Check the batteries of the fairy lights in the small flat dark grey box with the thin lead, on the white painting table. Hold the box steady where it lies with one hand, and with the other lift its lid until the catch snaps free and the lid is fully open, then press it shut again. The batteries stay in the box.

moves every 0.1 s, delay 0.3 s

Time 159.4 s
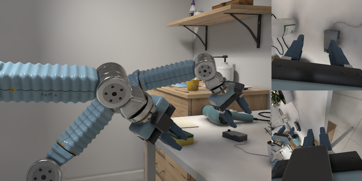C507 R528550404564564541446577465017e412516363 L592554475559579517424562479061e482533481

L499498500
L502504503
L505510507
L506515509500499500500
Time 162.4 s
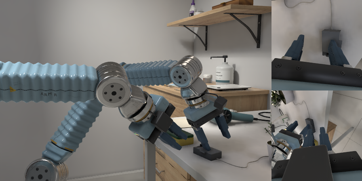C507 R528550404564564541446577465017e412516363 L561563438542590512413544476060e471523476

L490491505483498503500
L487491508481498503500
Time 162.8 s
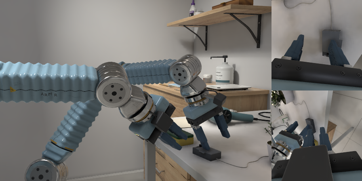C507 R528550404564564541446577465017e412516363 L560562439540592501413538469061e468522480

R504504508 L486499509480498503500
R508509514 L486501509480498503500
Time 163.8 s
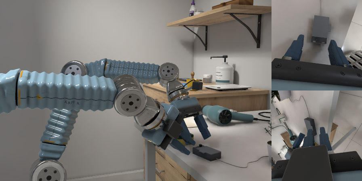C507 R537559417564565541446576465017e423521372 L549564446533578447414503450061e449516485

R514508519 L500506497500500500489
R511505515
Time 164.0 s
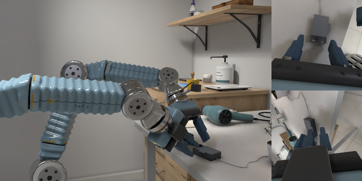C507 R540562422564565541446576465017e427524375 L549566446533576444414501449061e449516486

R507503510
R504501505
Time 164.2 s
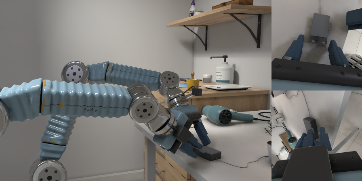C507 R544564427564565541446576465017e430527378 L549568445533576444414500449060e450516486

L499499500
R499499500500501500500
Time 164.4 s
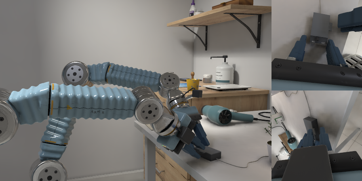C507 R545565429564565541446576465017e431528380 L549569445533576444414500449050e450516486

L499499500500500500482
L499498500
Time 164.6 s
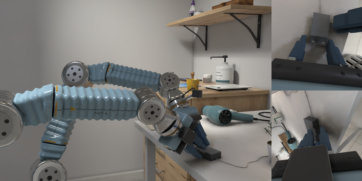C507 R547566430564564541446577465017e433529381 L549569445533576444414500449050e450516486

R499498499
hold
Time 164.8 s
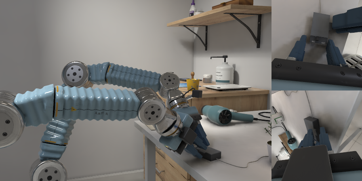C507 R547566430565564541446576465017e432529381 L549569445533576444414500449048e450516486

hold
L499498500500500500490
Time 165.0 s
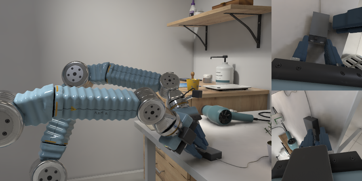C507 R547566430565565541445576466017e432529381 L549569445533576444414500449040e450516486

hold
hold
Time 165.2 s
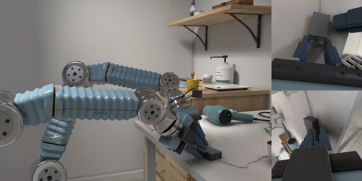C507 R547566430565565541445576466017e432529381 L549569445533576444414500449040e450516486

R504501505
R509503510500501500500
R510503511
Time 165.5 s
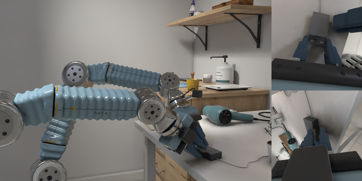C507 R547566430565565541445576466017e432529381 L549569445533576444414500450040e450516486

R507500507
R502497502
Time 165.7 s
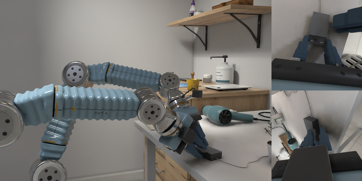C507 R548566431565565541445576466017e434530383 L549569445533576444414500449040e450516486

R500496501
R499492500
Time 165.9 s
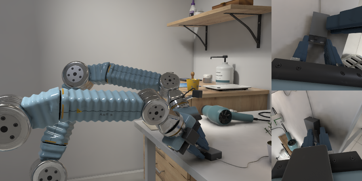C507 R550567434565565540445576466017e436532384 L549569445533576444414500450040e450516486

R499490500
R499487498501500498500
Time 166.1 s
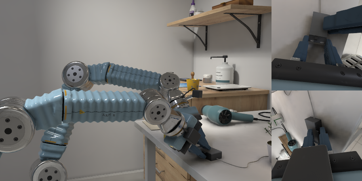C507 R550567434565565540445576466017e436533385 L549569445533576444414500449040e450516486

R499485497502500496500
R501484498503500494500
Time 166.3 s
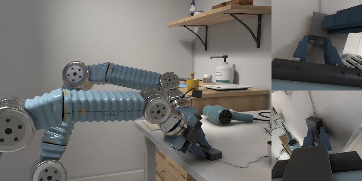C507 R550566434565565540445576466018e436533385 L549569445533576444414500449040e450516486

R503483499504500494500
R506483500504500494500
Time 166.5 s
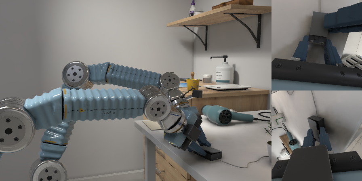C507 R550564434566564541446577467017e435532384 L549569445533576444414500449040e450516486

R509483501504500494500
R511485503504500494500
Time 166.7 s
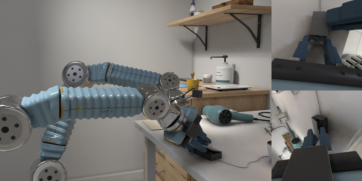C507 R551561433568560542449580468017e435531383 L549569445533576444414500449040e450516486

R512487504504500494500
R514490504503500494500
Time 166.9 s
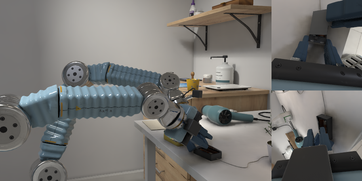C507 R552558433570556543452583470017e435531382 L549569445533576444414500449040e450516486

R515493505503500494500
R516496504504500494500
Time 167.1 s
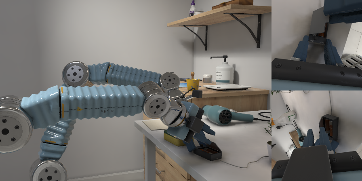C507 R555555434572553545455585473017e437533383 L549569445533576444414500449040e450516486

R515498505504500494500
R513499505504500494500
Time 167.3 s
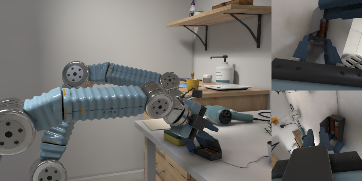C507 R557554435574549546458587474017e439535383 L549569445533576444414500449040e450516486

R510501506503500495500
hold
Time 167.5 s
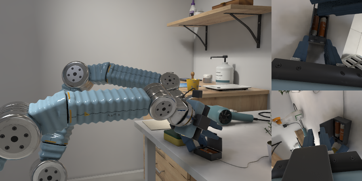C507 R561554436576545547462589477017e441537383 L549569445533576443414500450040e450516486

R501500501
L498498499
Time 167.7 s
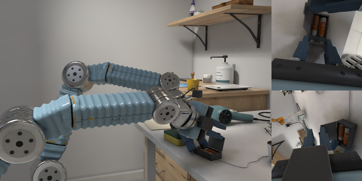C507 R563554437577541548465591479017e443539383 L549569445533576444414500450040e450516486

hold
hold
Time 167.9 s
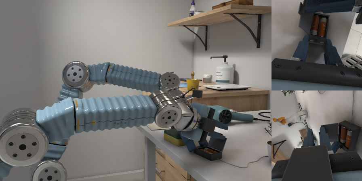C507 R564554438578540549466592479017e443539383 L549569445533576444414500449040e450516486

R498496496
R496493493
R499488493
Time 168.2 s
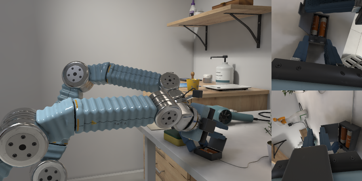C507 R564554438578539549466592479017e443539383 L549569445533576444414499449040e450516486

R505488497
R511493500
